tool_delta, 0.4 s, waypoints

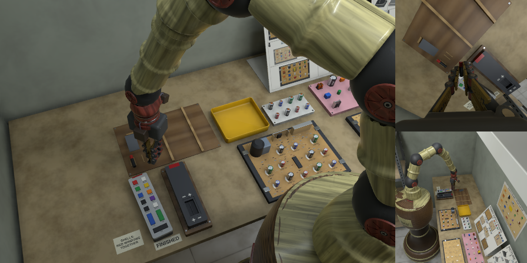R -116 862 558, -1 100 1, 91 1 -41, 10. Base. Camera 957, 1 80 60, 100 -2 0

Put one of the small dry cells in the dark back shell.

R478540498500500575498 B500500500
